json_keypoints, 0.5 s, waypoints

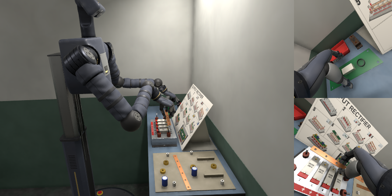R 453 53 986, 5 0 -100, 100 4 4, 14, tips 15 32 124, 24 61 125, 6 60 125, -10 43 56, -22 41 51. L 515 433 898, 0 0 -100, -100 -3 0, 94, tips 15 8 124, 24 -101 125, 6 -101 125, -10 -40 66, -22 -39 60. Base. Camera 369 -1039 1475, -3 95 -32, 100 2 -4
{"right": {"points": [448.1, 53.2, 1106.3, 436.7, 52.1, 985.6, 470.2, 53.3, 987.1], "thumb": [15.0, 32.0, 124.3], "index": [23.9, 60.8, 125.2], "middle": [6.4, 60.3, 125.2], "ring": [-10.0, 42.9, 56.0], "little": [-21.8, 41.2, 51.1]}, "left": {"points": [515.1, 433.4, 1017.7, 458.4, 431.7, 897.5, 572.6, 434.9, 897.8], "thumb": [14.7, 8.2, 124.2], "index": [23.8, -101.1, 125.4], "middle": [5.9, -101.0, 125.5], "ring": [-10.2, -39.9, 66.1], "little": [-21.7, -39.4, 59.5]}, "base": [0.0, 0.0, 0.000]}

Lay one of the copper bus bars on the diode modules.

{"right": {"points": [443.9, 76.3, 1094.2, 439.3, 75.6, 973.8, 459.3, 76.4, 974.7], "thumb": [15.7, 44.5, 120.3], "index": [22.3, 55.7, 123.1], "middle": [6.0, 54.5, 122.7], "ring": [-10.3, 42.3, 56.2], "little": [-20.8, 39.8, 52.2]}, "left": {"points": [514.9, 433.5, 1018.2, 458.0, 431.1, 898.2, 572.1, 434.4, 898.3], "thumb": [14.6, 8.2, 124.3], "index": [23.8, -101.0, 125.4], "middle": [5.8, -101.7, 125.5], "ring": [-10.3, -41.0, 64.6], "little": [-21.2, -39.5, 59.3]}}
